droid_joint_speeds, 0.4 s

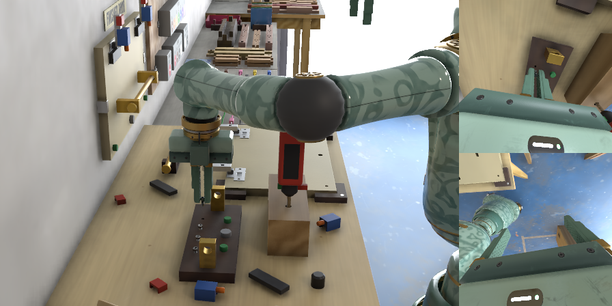R joints 124 65 -86 105 -130 145 -48, 438 -344 281, -1 1 -100, 57 -82 -1, 110. L joints 106 68 -103 102 -120 99 -62, 480 388 67, -1 0 -100, -91 -42 0, 8. Torso joints 271. Base. Camera -78 1306 593, 44 -81 -38, -88 -48 0

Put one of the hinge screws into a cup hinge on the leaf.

[0.00, 0.00, 0.00, 0.00, 0.00, 0.00, 0.00, 0.00, 0.14, -0.26, 0.12, 0.12, 0.01, 0.28, 0.24, 1.00, 0.000, 0.000, 0.000, 0.000]
